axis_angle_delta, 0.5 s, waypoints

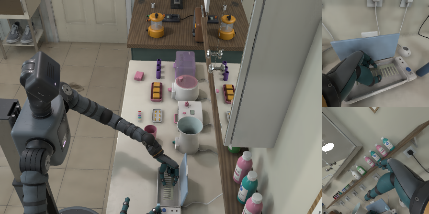R 452 -336 397, 42 91 2, 88 -41 23, 96, tips 15 -12 123, 21 106 124, 4 106 125, -13 107 122, -28 104 102. L 552 -11 64, 0 -61 -79, -100 0 0, 17, tips 15 -24 124, 15 -66 125, 6 -45 63, -11 -43 56, -22 -42 51. Camera 508 -946 1396, 0 74 -68, 100 2 2

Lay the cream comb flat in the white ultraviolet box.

right position: 0.0 0.0 0.0; rotation: -0.76 -0.65 0.07 0.1
left position: -0.1 0.1 -0.9; rotation: -0.01 -0.20 0.98 1.6; gripper: 0.2; thumb: 0.1 -0.8 -0.2; index: 0.1 0.8 -0.2; middle: 0.0 0.0 0.0; ring: 0.0 0.0 0.0; little: 0.1 0.1 0.1
